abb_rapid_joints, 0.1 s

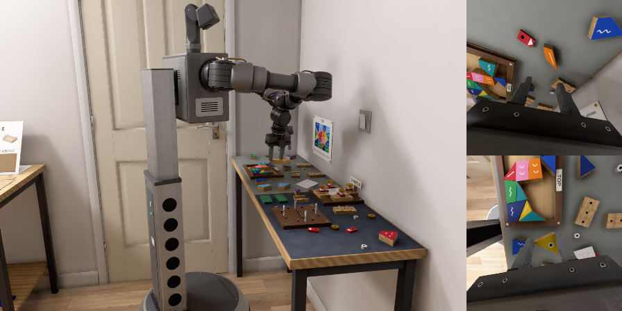R joints 84 20 -108 115 -62 -16 98, 419 -80 113, 3 21 -98, 99 -11 0, 44. L joints 87 18 -119 63 -47 25 -136, 622 155 96, -5 -34 -94, 99 -16 0, 49. Torso joints 840. Base. Camera -476 -1504 527, 41 88 -23, 90 -43 -1
T_ROB_R: MoveAbsJ [84.1,20.1,-107.7,115.5,-62.1,-15.7,97.8], vmax, fine, tool0;
T_ROB_R: g_MoveTo 43.8;
T_ROB_L: MoveAbsJ [86.6,17.8,-119.0,62.7,-47.4,25.4,-136.3], vmax, fine, tool0;
T_ROB_L: g_MoveTo 49.5;
Set_torso [840.4];
Set_base [0.0,0.0,0.0];

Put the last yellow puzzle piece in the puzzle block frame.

T_ROB_R: MoveAbsJ [83.8,11.0,-106.9,107.2,-62.1,-11.8,91.1], vmax, fine, tool0;
T_ROB_R: g_MoveTo 40.0;
